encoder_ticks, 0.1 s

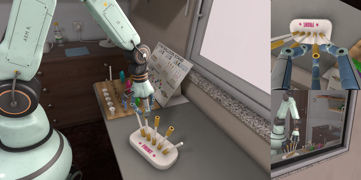R joints 30 12 125 -14 30 -70, 313 -249 176, 0 -22 -98, 62 76 -18, 26, tips 0 -22 147, 18 10 147, -18 10 147. Torso joints 258. Base. Camera -148 -546 652, 66 51 -56, 62 -78 3
2395,2189,3467,1893,2387,1254,26,0,-22,147,18,10,147,-18,10,147,258,0,0,2048

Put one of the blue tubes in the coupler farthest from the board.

2395,2189,3467,1892,2387,1254,30,0,-24,147,21,12,147,-21,12,147,258,0,0,2048
